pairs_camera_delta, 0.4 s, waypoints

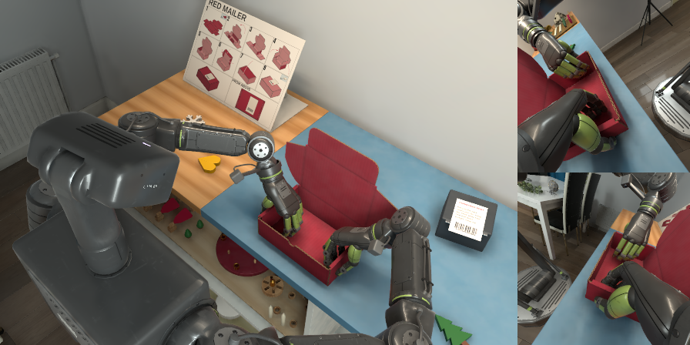R 182 226 1170, -25 83 50, -74 -49 46, 9, tips 18 36 123, 21 60 125, 5 61 124, -12 62 121, -27 60 109. L 43 140 1276, -15 72 68, -73 -54 41, 50, tips 14 -13 124, 21 -77 125, 4 -79 125, -12 -76 121, -28 -78 109. Base. Camera 1893, 0 -70 -72

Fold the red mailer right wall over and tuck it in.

R: position x=+3 y=+9 z=+7 rotation rx=+2.2 ry=-1.0 rz=+1.3 grip=-9 thumb thumb_x=+0 thumb_y=+27 thumb_z=-12 index index_x=-1 index_y=-15 index_z=-5 middle middle_x=+0 middle_y=-6 middle_z=-2 ring ring_x=+0 ring_y=-1 ring_z=-1 little little_x=+0 little_y=-2 little_z=-1 | L: position x=+1 y=+0 z=+1 rotation rx=-0.1 ry=-0.1 rz=+0.0 grip=-3 thumb thumb_x=+2 thumb_y=-3 thumb_z=+0 index index_x=+0 index_y=-1 index_z=+0 middle middle_x=+0 middle_y=+1 middle_z=+0 ring ring_x=+0 ring_y=-3 ring_z=+0 little little_x=+0 little_y=-3 little_z=+0 | base forward=+0 left=+0 turn_left=+0.0
